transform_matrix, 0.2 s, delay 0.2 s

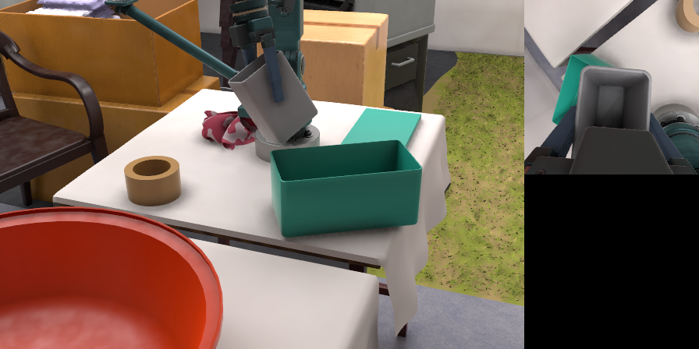R 223 47 219, 12 25 -96, -60 -75 -27, 70. Camera 1275 479 632, -82 -35 -45, -38 93 -3
matrix: 0.787 -0.605 0.123 0.223 -0.615 -0.749 0.247 0.047 -0.057 -0.271 -0.961 0.219; gripper: 0.070

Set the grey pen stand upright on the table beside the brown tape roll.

matrix: 0.745 -0.618 0.252 0.257 -0.621 -0.780 -0.079 -0.027 0.245 -0.098 -0.965 0.182; gripper: 0.059
